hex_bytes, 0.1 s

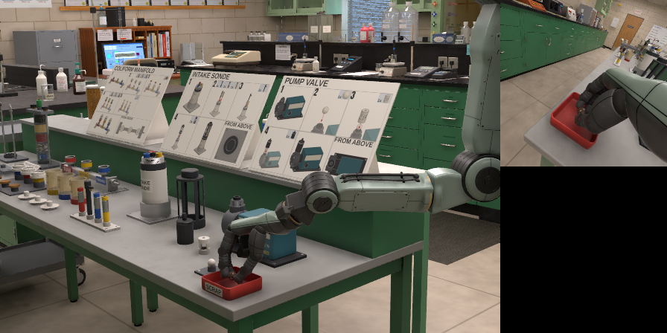R -47 539 1408, -34 93 -15, -77 -19 61, 10, tips 20 42 148, 30 72 150, 8 70 150, -13 51 68. Base. Camera 578, 0 21 98, 100 2 0

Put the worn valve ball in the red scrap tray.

7F27F482A800800800FFF800800800800800800800800800800800800800800800
